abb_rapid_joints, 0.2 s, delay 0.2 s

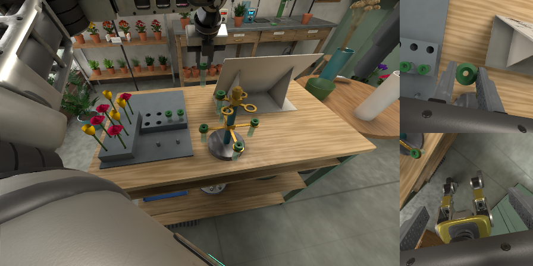R joints 144 30 -103 101 -42 97 -112, 327 -96 422, 0 0 -100, 0 -100 0, 110. L joints 114 43 -107 88 -97 86 80, 558 284 275, 34 26 -90, 60 -80 0, 27. Torso joints 472. Base. Head 30 48. Camera 108 39 484, 58 33 -74, 50 -87 0
T_ROB_R: MoveAbsJ [144.5,30.1,-103.5,100.9,-41.7,97.1,-111.8], vmax, fine, tool0;
T_ROB_R: g_MoveTo 110.0;
T_ROB_L: MoveAbsJ [114.4,43.1,-107.2,88.4,-97.4,86.1,80.3], vmax, fine, tool0;
T_ROB_L: g_MoveTo 27.4;
Set_torso [472.3];
Set_base [0.0,0.0,0.0];
Set_head [30.0,48.0];

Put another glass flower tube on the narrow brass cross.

T_ROB_L: MoveAbsJ [117.1,34.7,-103.1,88.2,-91.9,85.4,70.9], vmax, fine, tool0;
T_ROB_L: g_MoveTo 1.3;
Set_base [-0.1,0.0,0.0];
